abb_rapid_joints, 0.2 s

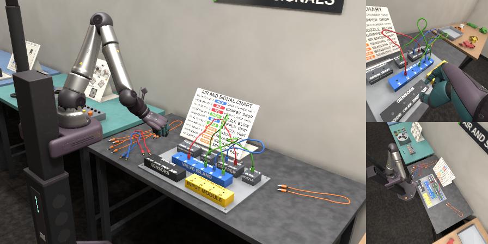R joints -7 34 -67 139 -59 -40 95, 333 -258 1031, 33 15 -93, 43 -90 0, 13, tips 16 27 124, 15 66 125, 6 44 74, -10 40 66, -21 39 60. Torso joints 781. Base. Camera -687 -1300 1726, 68 61 -40, 67 -74 2
MoveAbsJ [-6.7,33.5,-67.1,139.2,-58.9,-39.9,94.8], vmax, fine, tool0;
g_MoveTo 13.0;
Set_thumb [15.6,27.0,123.9];
Set_index [15.2,66.4,125.5];
Set_middle [6.3,43.6,74.3];
Set_ring [-9.8,40.1,66.0];
Set_little [-21.4,38.9,59.8];
Set_torso [780.9];
Set_base [0.0,0.0,0.0];

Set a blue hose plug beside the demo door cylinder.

MoveAbsJ [-6.5,33.7,-67.0,139.1,-59.0,-40.0,94.9], vmax, fine, tool0;
g_MoveTo 12.7;
Set_thumb [15.5,26.9,123.9];
Set_index [14.9,66.0,124.7];
Set_middle [6.2,43.2,73.7];
Set_ring [-9.9,40.0,65.6];
Set_little [-21.2,38.9,59.8];
Set_base [-23.6,19.4,0.0];
